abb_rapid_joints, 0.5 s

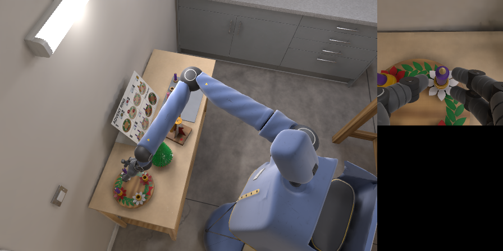R joints 95 7 -112 100 -59 -31 -104, 801 179 132, 52 16 -84, 25 -97 -3, 32, tips 0 -28 177, 15 26 178, -15 26 178. Torso joints 818. Base. Camera 244 424 1576, 25 -42 -87, -85 -52 1
MoveAbsJ [95.0,7.4,-112.2,100.3,-58.5,-31.0,-104.4], vmax, fine, tool0;
g_MoveTo 31.7;
Set_thumb [0.0,-28.1,176.8];
Set_index [15.2,26.1,178.4];
Set_middle [-15.2,26.1,177.8];
Set_torso [818.4];
Set_base [0.0,0.0,0.0];

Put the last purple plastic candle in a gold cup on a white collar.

MoveAbsJ [99.7,13.6,-107.8,105.9,-59.8,-27.3,-102.8], vmax, fine, tool0;
Set_thumb [0.0,-28.2,176.8];
Set_index [15.2,26.2,178.3];
Set_middle [-15.2,25.7,177.8];
Set_base [0.0,-0.1,0.0];
